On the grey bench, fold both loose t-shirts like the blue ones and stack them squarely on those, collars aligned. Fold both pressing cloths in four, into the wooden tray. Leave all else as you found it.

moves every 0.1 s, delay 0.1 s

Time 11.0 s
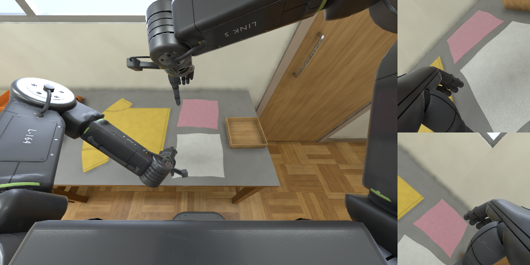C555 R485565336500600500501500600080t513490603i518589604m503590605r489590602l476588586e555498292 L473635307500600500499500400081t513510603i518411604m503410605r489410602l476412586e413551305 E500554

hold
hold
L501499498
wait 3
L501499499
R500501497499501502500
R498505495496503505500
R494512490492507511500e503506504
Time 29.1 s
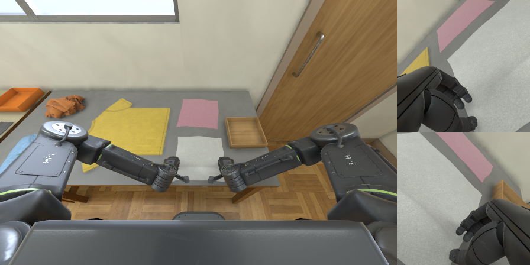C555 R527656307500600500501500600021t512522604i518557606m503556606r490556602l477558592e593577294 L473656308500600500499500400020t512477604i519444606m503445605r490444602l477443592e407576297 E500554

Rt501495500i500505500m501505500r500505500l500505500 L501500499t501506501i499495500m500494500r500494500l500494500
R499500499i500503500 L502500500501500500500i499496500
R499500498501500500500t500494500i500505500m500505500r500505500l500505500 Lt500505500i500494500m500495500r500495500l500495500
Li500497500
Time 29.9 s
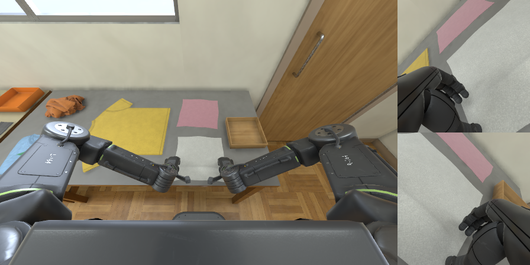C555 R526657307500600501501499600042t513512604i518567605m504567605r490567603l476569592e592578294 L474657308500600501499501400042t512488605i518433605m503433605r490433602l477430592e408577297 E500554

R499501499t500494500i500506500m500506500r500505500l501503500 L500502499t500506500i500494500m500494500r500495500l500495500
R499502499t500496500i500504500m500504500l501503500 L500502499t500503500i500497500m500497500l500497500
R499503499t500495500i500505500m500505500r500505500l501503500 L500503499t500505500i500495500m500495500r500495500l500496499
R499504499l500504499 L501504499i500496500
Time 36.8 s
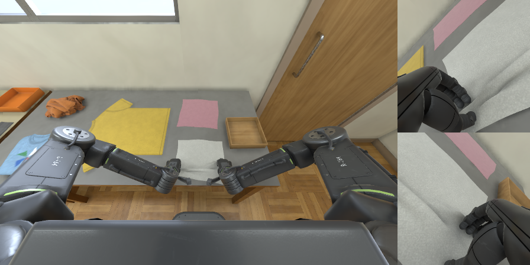C555 R526662307500600501501499600046t512510605i517568605m503570605r490567603l477569592e590581294 L474663308500600501499501400013t513470603i517445605m504444605r490448602l477446592e409581296 E500554

Rm500499500 Lt500502501
Rt500502500 Lr500501500l500501500
Rt500499500i500502500m500501500r500502500l500502500
R500501499502500500500 L500502499502500500500t500503500r500499500l501500500
R500502498503500500500t500499500 L499502498503500500500t499505501i500500501m500501501r500497500l500497500
R500502498503500500500 L499502498503500500500t500501500i500499500m500500501r500499500l500500499
Rt500502500i500498500m500498500r500498500l500498500 L499502498503500500500t500494499i500503500m500501500r500501500
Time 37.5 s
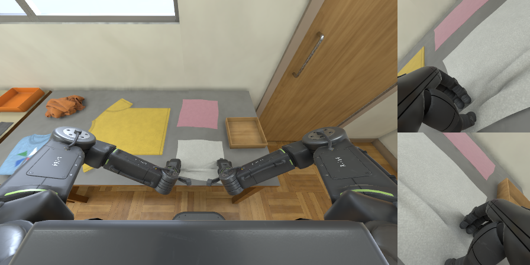C554 R526662307500600503501497600047t512510604i517569605m503570605r489569603l476571592e590581294 L474663308500600503499503400014t513471603i517445605m504444605r490447602l477446592e409581296 E500554

R501503499502500500500t501507500i500497500r500495500l500495500 Lt501484495i500508497m500504498l500502500
Rt501516498i500492499m500495499 L500502499502500500500t503476489i500513495m500507497
Rt502529493i500486497m500492498r500496500l500496500 Lt504475486i499515494m500509497r500502500
R500503500t503532490i500484497m501490498r500496500l500496500e501506496 L500500499502500500500l500501500e498505496
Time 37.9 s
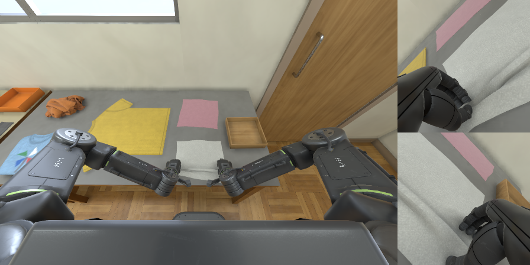C554 R526663307500600504501496600027t513523603i517561604m503565605r490564603l476566592e590582294 L474663308500600505499505400000t514460600i518450603m503450603r490449602l477447592e410582296 E500554

R500502499502500500500t502519494m501491499r500494500l500494500 L500500499t503480488i499514495l500501500e496507493
Rt499484505i500504502m500501502r500497500l500499500 Lt504479487i500515494m500505498r500502500l500502500e495508492
Rt498482508i500506503m500503502r500497500l501497500 L499500499501500500500i500516494l500502500
R500500499t499491504i500502501m500502501r500494500l501494500 Lt504479487m501506498r500502500l500502500
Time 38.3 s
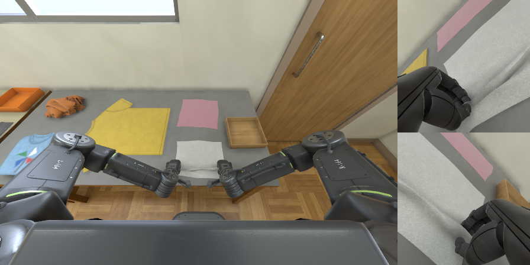C554 R526663307500600506501494600016t513530602i517556605m504560605r490560603l477562592e591583293 L474663308500600507499507400000t513458600i518449604m503451603r490451602l477449592e408584294 E500554

Rt500504500i500496500m500498500 Li499517494
R500502499501500500500t500507498i500493498m500496499 Lt504479487r500501500l500501500
Rt501515494i500491497m500495498l500498500 Li499517493m500506498r500501500l500501500
R500501499t502520491i500488496m500493498r500498500l500498500e503505495 L500501499i499517493r500501500l500501500
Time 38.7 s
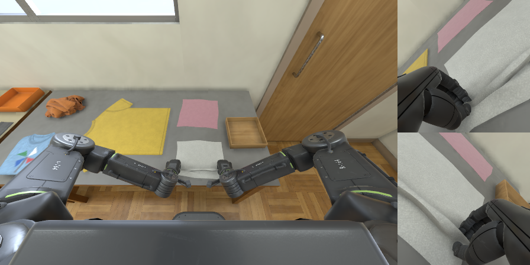C554 R526663307500600506501494600008t513534602i517552604m504558604r490554603l477556592e590583293 L474663308501600507499507400000t513458600i518450605m504451603r490452602l477451592e408584293 E500554

R500500499501500500500t503521489i499488496m500493498 Lt504478486m500507497r500501500l500501500
Ri499488496m500493499l500498500
Rt503519489i499485495m500494499r500498500l500497500 Lr500501500
R500500500501500500500i500484494m500494499r500497500 Li500518492
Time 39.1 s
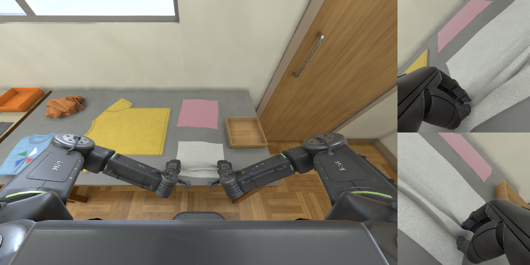C554 R526663307500600507501493600000t513541599i517551604m504553603r490552603l477554592e591585291 L474663308501600507499507400000t513458600i517449605m504452604r490453602l476452592e408585293 E500554

Rr500497500l500497500
Rt504520488i499483493m500494498r500497500 Ll500501500
Ri499482493l500498500 Li495515493
Ri499482493m500495498l500498500 Lt503479486i494515494
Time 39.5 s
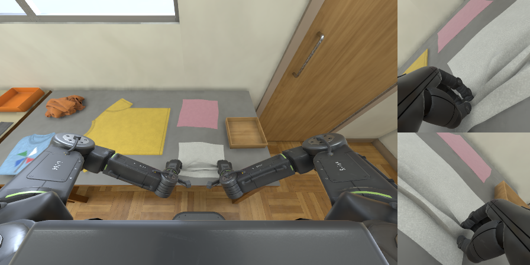C555 R526663307500600508501492600000t512542599i517551604m503550603r490549603l477551592e591585291 L474663308501600507499507400000t514457600i523452604m504451604r490454602l476452592e408584293 E500554

Rt504520488i499481492m501494498r500499500
Rr500498500l500498500
Lt504478486i495516493m500508497r500501500
hold
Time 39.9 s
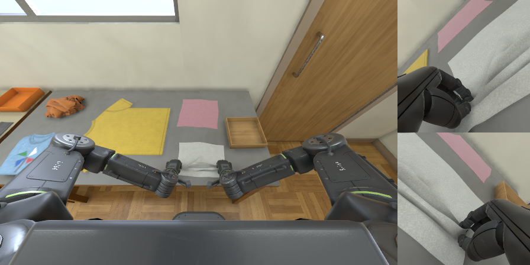C554 R526663307500600508501492600000t513544599i519550605m503550603r490547603l477549592e591585291 L474663308501600507499507400000t514457600i522452605m504451604r490454602l476453592e408585293 E500554

Lt504478486l500501500
R500501499 Lt505478486i498518492r500501500
hold
hold
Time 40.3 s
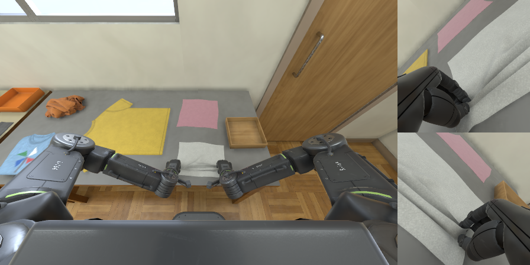C554 R526663307500600508501492600000t513544599i520550605m503550603r490546603l477548592e591585291 L474663308501600507499507400000t510456600i515450605m502451604r490455602l476453592e408584293 E500554

Lt508478486m502509496
hold
hold
hold
